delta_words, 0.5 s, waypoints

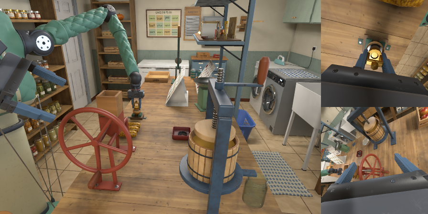R -252 164 448, 72 59 36, 12 41 -90, 110. L -174 560 1335, 0 100 0, -99 0 13, 38. Base. Camera 650, 0 39 92, 100 1 0

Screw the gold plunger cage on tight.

R right 0 tipaway 0 L near 1 cw 62 close 10 B500500500
